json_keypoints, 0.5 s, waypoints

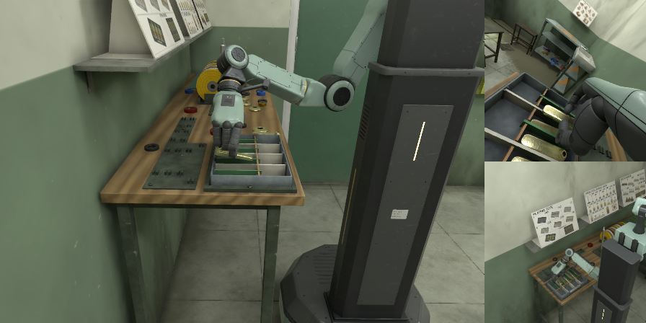R -202 492 55, -8 1 -100, -99 8 8, 7, tips 22 36 130, 24 71 132, 8 54 76, -14 52 68. Base. Camera -985 474 407, 90 -1 -43, 0 -100 2
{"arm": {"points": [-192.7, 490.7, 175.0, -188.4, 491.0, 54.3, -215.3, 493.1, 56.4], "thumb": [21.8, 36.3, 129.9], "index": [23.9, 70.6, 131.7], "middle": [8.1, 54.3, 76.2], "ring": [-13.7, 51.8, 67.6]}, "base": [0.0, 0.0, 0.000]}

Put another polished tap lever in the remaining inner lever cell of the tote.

{"arm": {"points": [-217.8, 487.5, 171.0, -215.9, 487.5, 50.6, -235.8, 488.2, 52.0], "thumb": [23.7, 51.3, 122.0], "index": [26.1, 56.8, 123.8], "middle": [8.1, 54.4, 76.1]}, "base": [-0.1, 0.0, 0.000]}
